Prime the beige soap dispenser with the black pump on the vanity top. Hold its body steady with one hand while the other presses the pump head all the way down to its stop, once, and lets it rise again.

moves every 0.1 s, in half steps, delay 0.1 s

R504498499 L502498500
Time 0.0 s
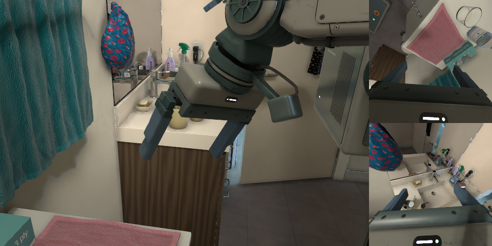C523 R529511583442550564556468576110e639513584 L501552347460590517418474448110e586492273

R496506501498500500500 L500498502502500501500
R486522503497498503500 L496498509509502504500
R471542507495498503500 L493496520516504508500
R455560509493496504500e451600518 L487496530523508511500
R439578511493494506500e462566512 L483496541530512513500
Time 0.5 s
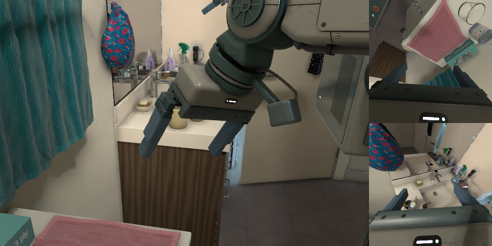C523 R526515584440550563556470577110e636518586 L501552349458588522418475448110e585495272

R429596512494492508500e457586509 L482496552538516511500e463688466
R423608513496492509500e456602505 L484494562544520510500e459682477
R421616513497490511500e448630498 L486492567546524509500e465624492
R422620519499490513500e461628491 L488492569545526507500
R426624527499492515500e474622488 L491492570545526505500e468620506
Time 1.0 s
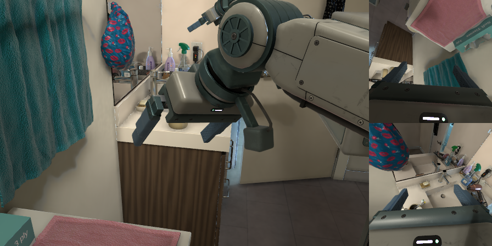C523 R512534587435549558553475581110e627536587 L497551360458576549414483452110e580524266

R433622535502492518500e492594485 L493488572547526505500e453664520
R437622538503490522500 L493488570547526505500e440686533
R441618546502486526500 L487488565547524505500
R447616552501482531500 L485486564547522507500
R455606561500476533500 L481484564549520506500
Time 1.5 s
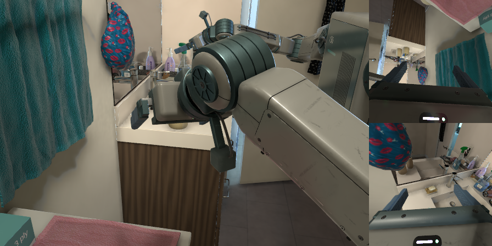C523 R498558595425539554551481584110e625555585 L495549373467556576407493464110e571552270

R464596563500470533500 L480482567549520506500
R476580560498464532500 L476482568549518506500
R484564553497458528500 L474482568549516508500
R493548545493454522500 L470482569551514508500
R503534538494452516500 L468480572551512508500
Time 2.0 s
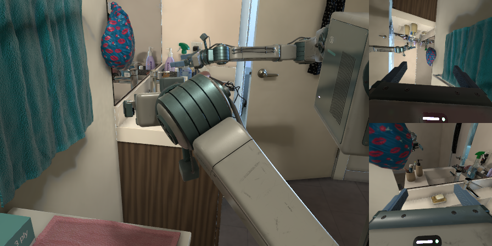C523 R491575607409521536535491593110e631556584 L490547387476527593403499475110e561581285

R515524533492450510500 L467478574551512508500
R524518531493450504500 L466476579551510508500
R534516531491450498500 L467476584551510508500
R545512530492450492500 L467474591551510508500
R555514532492450485500 L468470595551510508500
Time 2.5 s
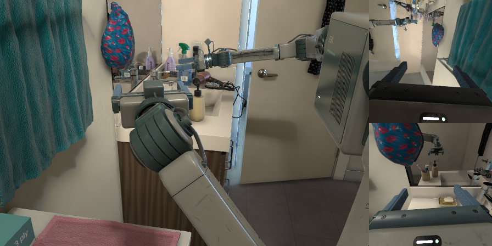C523 R494580614402517503503497600110e633553584 L484543402483492598401502483110e553606313

R565514531495452481500 L467470599551510508500
R576520533496454476500 L468470603551510508500
R584524533500456473500 L467472607549512508500
R592532531501458469500 L467476609549514508500
R597540527502460468500 L467484607549514508500
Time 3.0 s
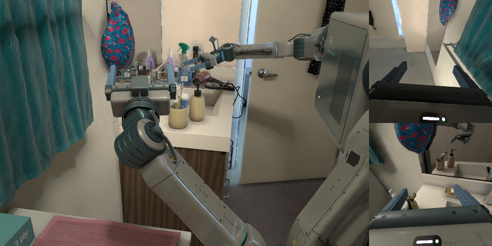C523 R506584621409530473472502596110e631553585 L477538422491459591400502491110e548619352

R597556517504460468500 L467494601549516508500
R592572506507460469500 L465506593549516508500
R576588489512462472500 L464520579549516508500
R555602474516464480500 L460532563549516508500
R536602464519470487500 L460538545547514507500
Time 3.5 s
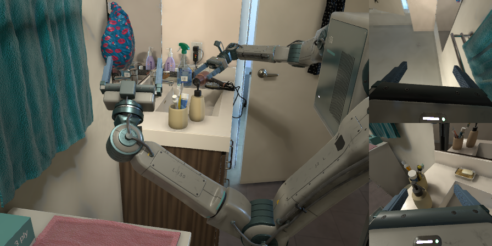C523 R523597624426548453449507586110e626560584 L471538441503431573400498502110e548618385

R523594461519476493500 L464542528544510503500
R518574463516484496500 L468536514537508501500
R513556470512490497500 L477532506531506499500
R511534479508494500500 L486520501520504499500
L493512498
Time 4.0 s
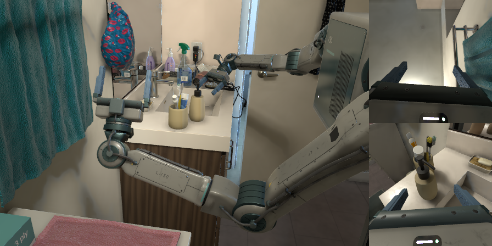C523 R527614618435557449439501579110e625567581 L464546447509415551400495509110e545613397

hold
hold
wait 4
R503494495 L503496497
R504492493 L503494497
hold
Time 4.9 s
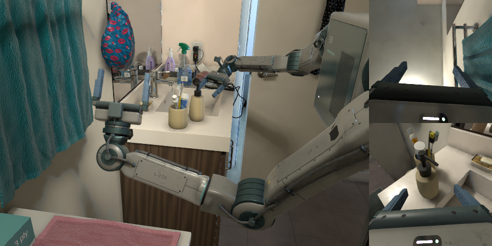C523 R527616617436557449438500578110e626568581 L463547447508413549401495509110e545613398

hold
L503496495
hold
hold
hold
R493500481500506500500
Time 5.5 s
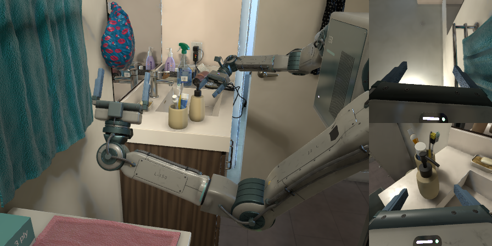C523 R528615616436557449438500578110e626567581 L463547446508413549401495509110e545613398

R481506466500512500500
R467514449500520500500
R454522441500522500500
R451524444500522500500
R453522454500520500500
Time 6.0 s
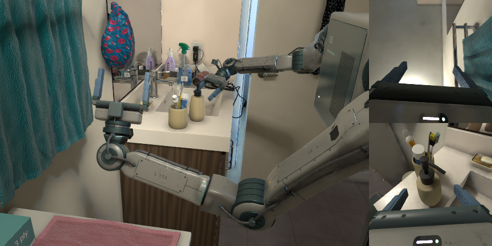C523 R522618610431557455446500584110e630566581 L463547446509413549401495509110e545613398

R463516468500514500500
R477508481
R487502491500504500500
hold
hold
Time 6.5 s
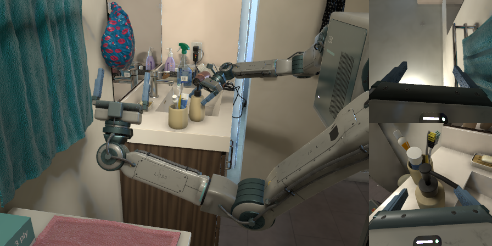C523 R516621605428558461452500588110e631570579 L463547446508413549401495509110e545613398

R503496497500502500460
R503496497500500500460
R503496497500500500460
R503496497502500500460
R503496497502500500460
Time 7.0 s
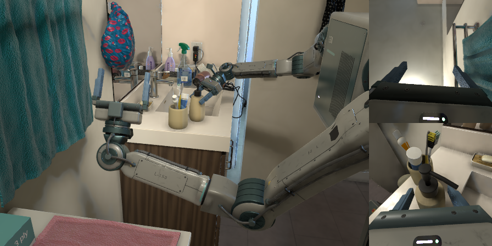C523 R515622605428558461453501588071e630571579 L463547446508413549401495509110e545613398

R503496497500500500460
R501496498500500502460
R501496498500500502490
R501496498500500500490
R501488498500500500490
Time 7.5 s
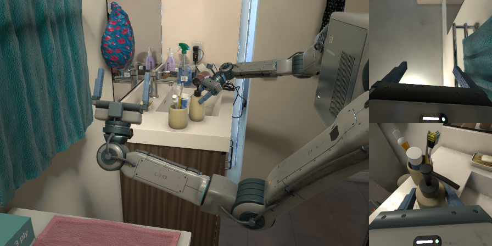C523 R515621605428558461453500588065e631570579 L463547446508413549401495509110e545613398

R503480497
R503470497
R503462497
R503466495 L505496495
R505472495
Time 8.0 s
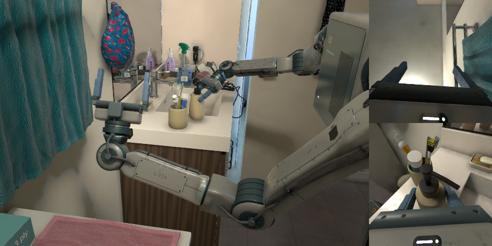C523 R515618605428558461453500588065e631568580 L463547447508413549401495509110e545613398

R505484497
hold
hold
R503492497
hold
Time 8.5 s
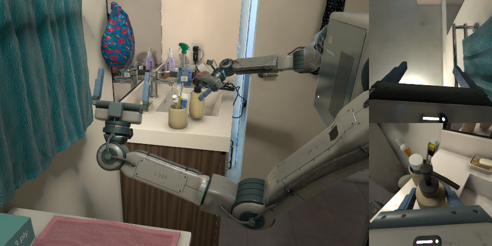C523 R515617605428558461453500588065e632565581 L463547447508413549401495509110e545613398

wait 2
R511490485500494502500 L499504496506500500500
R518486473500488502500 L493512496515502501500
R529482458500478500500 L484524496523502501500
R537478443498472500500 L480532495531504499500
R545478425498462500500 L473542492538502497500
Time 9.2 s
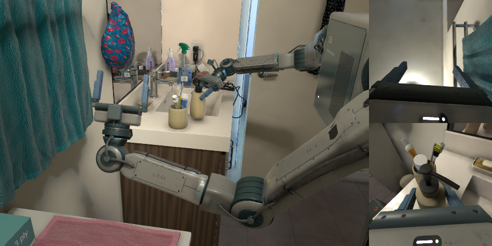C523 R517616602430558458448500586065e633563582 L462549447509411544401495509110e544612399

R550476409500456500500 L471550491544502493500
R546474388500454500500 L473554490546500493500
R536472372500454500500 L479552491545498491500
R517470360500460500500 L485546491539496492500
R499466356500466500500 L492538494533496492500
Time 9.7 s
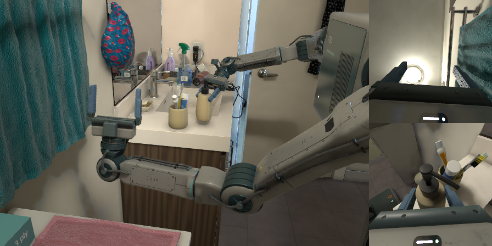C523 R524613585444558440427501569065e635552584 L456558446505402518401496509110e539605404

R477458359500476500500 L497528497525498494500
R462452363500484502500 L500520498519498495500
R447444371 L501510498
R438438375 L501504498
R431434381499502502500
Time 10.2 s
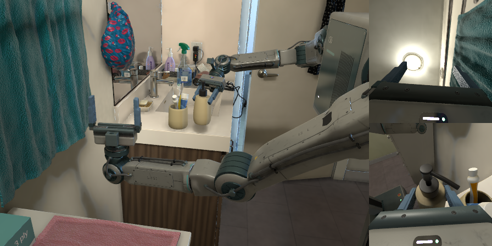C523 R519606559455558432417501556065e633561582 L455565446501400501400499507110e536600409

R427432382499504502500
R426430384499506502500
R426430386499506502500
R424428387499506502500
R424430387499506502500
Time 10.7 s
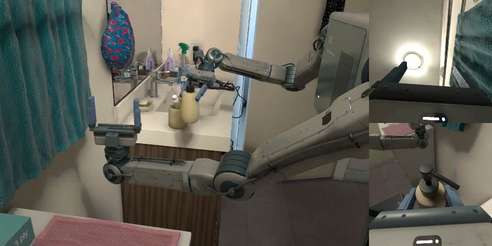C523 R505595537454558433418500557065e618585573 L455565446500400500400500507110e535600409

R426430386500506502500
R426432386500506500500
R428432384500506500500
R426432384498506500500
R428432384499506502500
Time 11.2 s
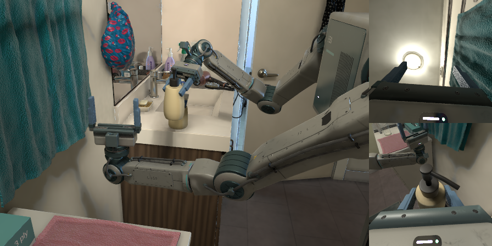C523 R489583516451558435420500560065e590603553 L455565446500400500400500507110e535600409

R428432384
R428432384499504502500
R428432384499504502500
R428430386498504500500
R428430386498504500500
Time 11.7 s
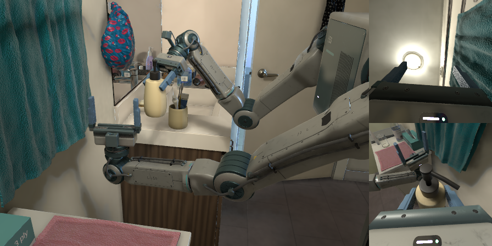C523 R474572495449558436422500563065e562607526 L455565446500400500400500507110e536600409

R430430385500504500500
R432436383500504500500
R440446377500504500500
R451460370
R467476366
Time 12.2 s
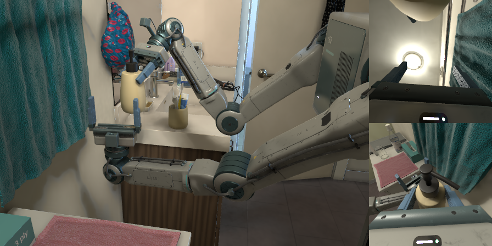C523 R459560473447558438424500565065e543600499 L454565446500400500400500507110e536600409

R480490371 L505496497
R492500385
R498504402
R500504426
R501504446
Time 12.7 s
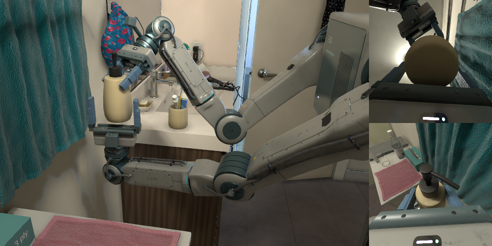C523 R453559450447558438424500565065e540596473 L455565445500400500400500507110e536600409

R502506468
R504510483
hold
hold
R504498499
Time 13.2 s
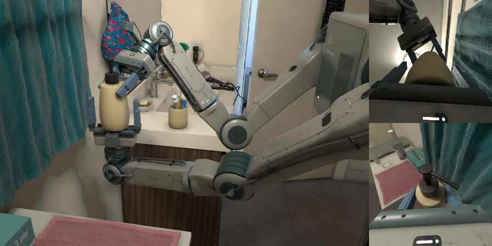C523 R453561443447558438424500565065e542597465 L455565445500400500400500507110e536600409

L504496499500500500460
L504496499500500500460
L504496499500500500460
hold
L506496499500500500460
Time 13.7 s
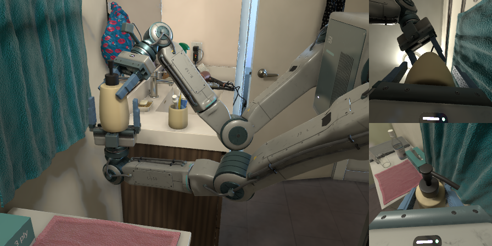C523 R453562443447558438424500565065e542597465 L454565446500400500400500507097e536600409

R506494500500502500500 L504496499500500500460
L504496499500500500490
L504496499500500500490
L504496499500500500490
R504494499500500500500
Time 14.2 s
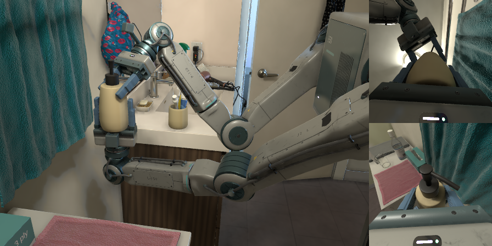C523 R453561443446557438425500566065e542597465 L455565446500400500400500507079e536600409

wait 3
L504496499
hold
hold
R504496499500500500540
R504496499500500500540
R504496499500500500540
R504498501500500500537
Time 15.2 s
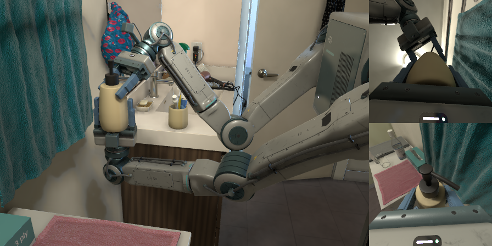C523 R453561443446557438425500566073e542597465 L455565446500400500400500507079e536600409

hold
hold
R504498499
hold
R506484500
R510460506
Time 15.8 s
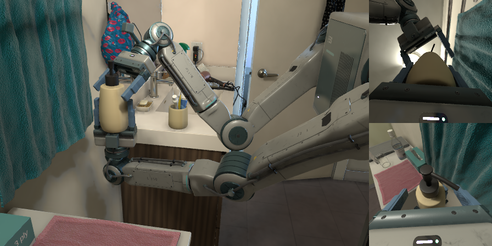C523 R453562443446558438425500566110e542597465 L455566446500400500400500507079e536600409

R513426511
R514396513
R511380510
R507380502
R501396498
